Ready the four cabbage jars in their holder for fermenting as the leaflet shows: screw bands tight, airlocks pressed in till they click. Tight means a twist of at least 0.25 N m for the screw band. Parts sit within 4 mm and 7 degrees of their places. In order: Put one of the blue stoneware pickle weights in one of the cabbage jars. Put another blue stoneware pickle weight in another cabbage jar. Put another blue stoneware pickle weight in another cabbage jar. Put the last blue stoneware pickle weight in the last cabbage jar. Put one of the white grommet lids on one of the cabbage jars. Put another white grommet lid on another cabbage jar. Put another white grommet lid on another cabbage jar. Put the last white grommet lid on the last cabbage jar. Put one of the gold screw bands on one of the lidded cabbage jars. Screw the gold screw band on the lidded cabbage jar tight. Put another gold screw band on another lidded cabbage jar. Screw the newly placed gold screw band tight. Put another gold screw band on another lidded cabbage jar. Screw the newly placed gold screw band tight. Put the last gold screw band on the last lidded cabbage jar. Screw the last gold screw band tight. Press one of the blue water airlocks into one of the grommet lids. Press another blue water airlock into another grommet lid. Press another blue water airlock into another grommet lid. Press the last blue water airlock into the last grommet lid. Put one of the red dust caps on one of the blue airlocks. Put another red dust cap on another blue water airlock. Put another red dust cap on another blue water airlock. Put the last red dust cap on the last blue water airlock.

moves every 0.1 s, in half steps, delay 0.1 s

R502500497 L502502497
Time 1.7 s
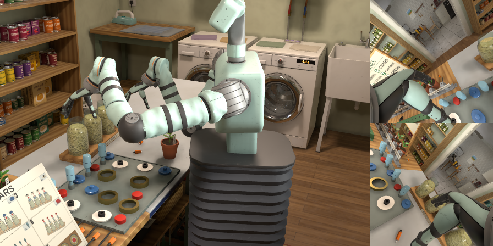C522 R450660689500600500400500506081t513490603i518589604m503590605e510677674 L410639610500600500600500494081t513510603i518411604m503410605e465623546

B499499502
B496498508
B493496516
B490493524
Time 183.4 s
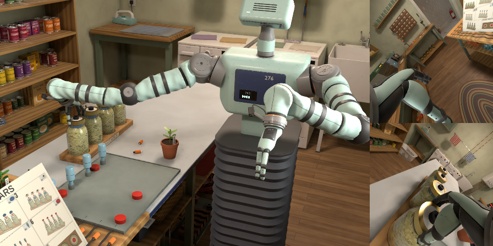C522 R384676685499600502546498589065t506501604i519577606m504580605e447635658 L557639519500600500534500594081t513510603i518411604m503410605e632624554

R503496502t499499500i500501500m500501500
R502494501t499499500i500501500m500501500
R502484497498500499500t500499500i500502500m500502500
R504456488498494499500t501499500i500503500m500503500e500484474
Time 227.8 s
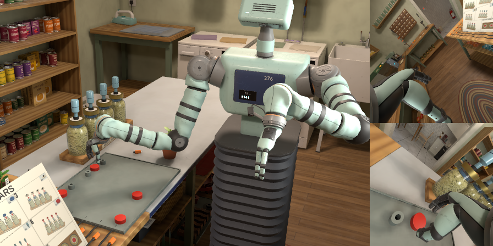C522 R409704651500600500436500577050t513508604i518571605m503570605e495681648 L556639519500600500534500594081t513510603i518411604m503410605e632624554

hold
R500522503
R500542503502498501500t500504500i500497500m500497500
R500542500t500510500i500492500m500492500
R500534500t500503500i500499500m501500500
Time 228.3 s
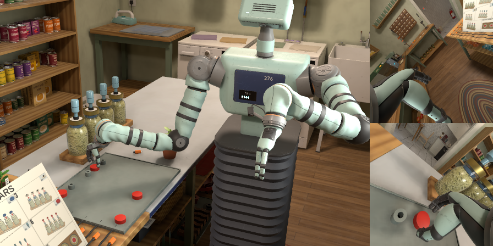C522 R409712652500600501435499576041t513513604i518566605m503566605e496682651 L556639519500600500534500594081t513510603i518411604m503410605e632624554

R502522501t500507500i500497500m501499500
R503510500t500502500i500496500m500497500
R501504498t500504500
R501502498t500503500i500495500m500495500
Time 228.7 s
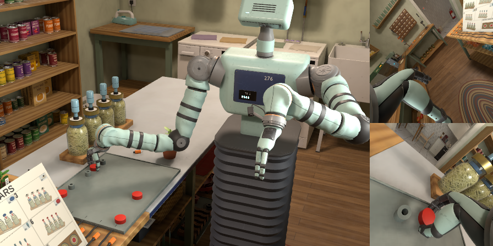C522 R409714652500600500435499576036t513515604i518564605m503564605e496682652 L556639519500600500534500594081t513510603i518411604m503410605e632624554

Rt500499500i500500499m500495500
Rt500503500i500497500m501500500
R503496500t501507499i500495499m500500499
R502468501t501510498i500494499
R502434501t501507499i500496499
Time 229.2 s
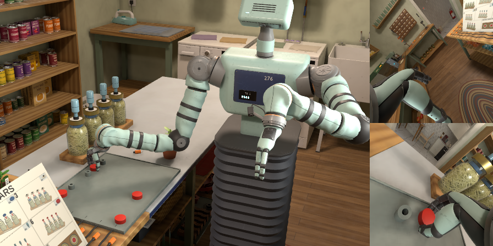C522 R409713652500600500435500576034t513516604i518563605m504563605e496682651 L556639519500600500534500594081t513510603i518411604m503410605e632624554

R501404506500502500500t500508499i500494499m500497500e478484473
R499384512i500492499e466476468
R495378522500502500500t501509499e457468464
R495380532501504498500t501510499i499492499e448462466
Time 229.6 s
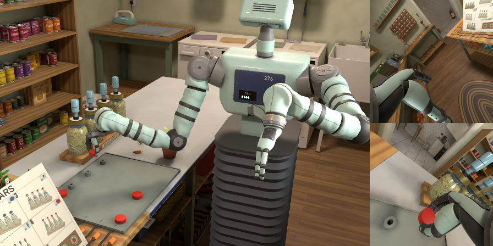C522 R408687654499600499436500577033t512517604i518562605m503562605e490677644 L556639519500600500534500594081t513510603i518411604m503410605e632624554

R492384542501506498500t501511498
R489386553501508498500
R488394567503508500500
R485404577502508501500
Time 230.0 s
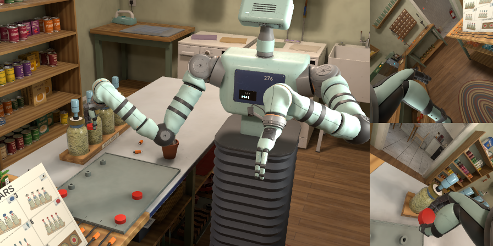C522 R406665664500600500439500579032t513517604i518562605m503562605e476666639 L556639519500600500534500594081t513510603i518411604m503410605e632624554

R483416589500510500500e427450531
R482426598500512500500
R480440606502514501500
R479456611502514501500
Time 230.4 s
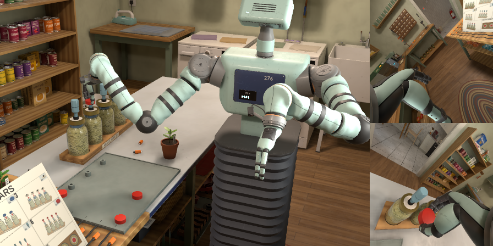C522 R401647684500600499446501584032t513517604i518563605m503562605e460655648 L556639519500600500534500594081t513510603i518411604m503410605e632624554

R478476615502512501500e458474582
R479496611502512501500e473486586
R486518583502510501500
R490534551503506502500
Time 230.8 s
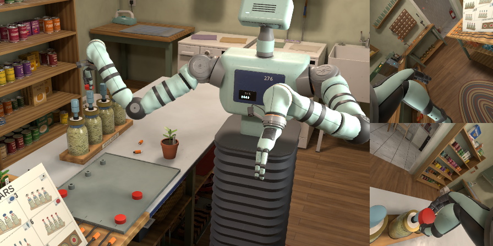C522 R396643708501600499454501589032t513517604i518563605m503562605e453650663 L556639519500600500534500594081t513510603i518411604m503410605e633624554

R495526522
R502510504
hold
hold
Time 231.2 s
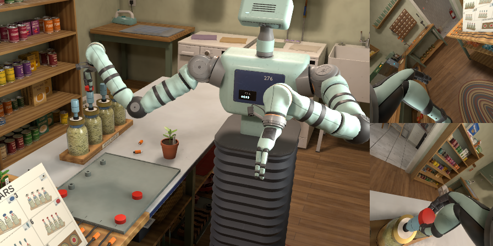C522 R395647713500600500455500590032t513517604i518563605m503562605e455653666 L556639519500600500534500594081t513510603i518411604m503410605e633624554

hold
R501504498
R502506497
R505508497
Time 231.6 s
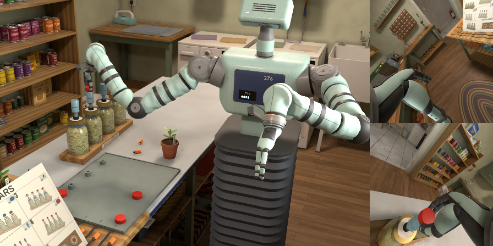C522 R395648713500600500455499590032t513517604i518563605m503562605e455653666 L556639519500600500534500594081t513510603i518411604m503410605e632624554

R504510498
R501512498
R501512498
R503510500t502510498
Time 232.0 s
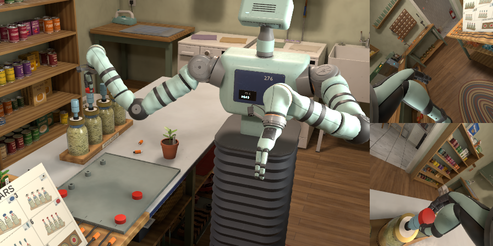C522 R396650713500600501455499590032t513517604i518563605m503562605e456655666 L556639519500600500534500594081t513510603i518411604m503410605e632624554

R503510500
R501510498t501505499i500495499m500498499
R501508498t500501500i500499500m500499500
Rt499499500i500501500m500501500
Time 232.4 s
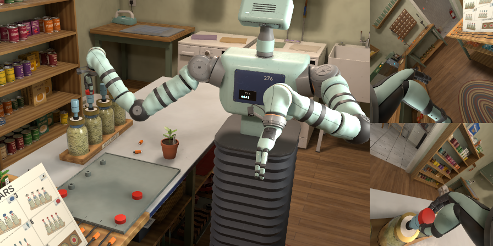C522 R396652713500600501455499590033t513516604i518563605m503562605e457656666 L556639519500600500534500594081t513510603i518411604m503410605e632624554

Rt499499500i500502500m500502500
Rt500498500i500503500m500503500
Rt500498500i500503500m500504500
Rt500494500i500505500m500505500
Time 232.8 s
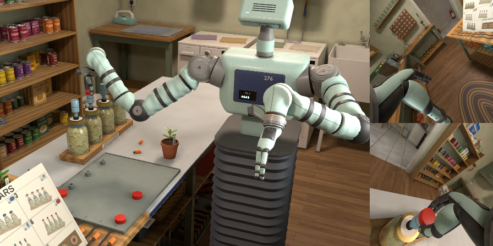C522 R395652713500600500455499590038t513514604i518566605m503565605e457656666 L556639519500600500534500594081t513510603i518411604m503410605e632624554

Rt500495500
Ri500502500m500503500
hold
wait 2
R501466493500498500500
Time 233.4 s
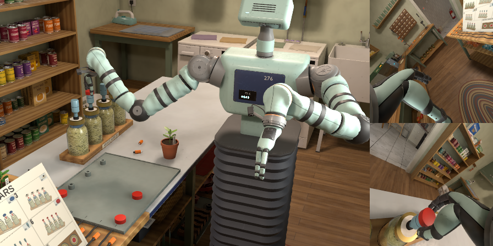C522 R396652713500600500455499590047t513510604i518569605m503569605e457656666 L556639519500600500534500594081t513510603i518411604m503410605e632624554

R502432478500494500500t500498500i500502500m500502500
R499428440500480500500e479458465
R494442404500468500500m500501500e490470449
R493474383500460500500e507492437
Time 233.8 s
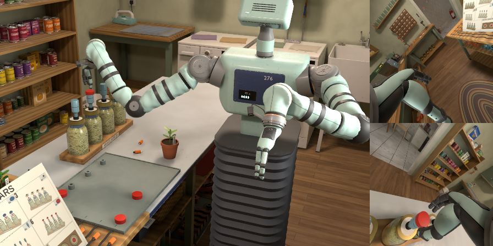C522 R395639704499600501446499584049t512508604i518570606m503571605e453648658 L556639519500600500534500594081t513510603i518411604m503410605e633624554

R492506371498456499500e521512435
R492528369498454499500e533526442
R494542373500456500500e538534451
R494552375498458499500e541536461
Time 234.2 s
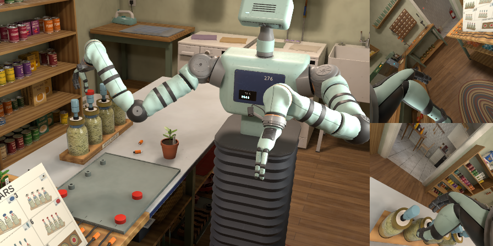C522 R393641676500600501422499562050t512508604i518571605m503571605e460653646 L556639519500600500534500594081t513510603i518411604m503410605e632624554

R493560377498458499500
R493566380498458499500
R493570383497458500500
R494574385497460500500e533536503
